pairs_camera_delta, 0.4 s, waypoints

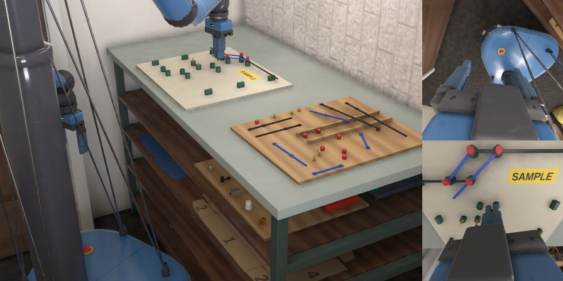R 29 -295 1991, 3 89 46, 59 35 -73, 3. L -454 15 1909, 4 89 46, 79 26 -56, 94. Base. Camera 1508, -4 -89 -46

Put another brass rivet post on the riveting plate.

R: position x=-20 y=-13 z=+27 rotation rx=+0.5 ry=+0.1 rz=-0.4 grip=+3 | L: position x=+0 y=+0 z=+0 | base forward=+0 left=+0 turn_left=+0.0
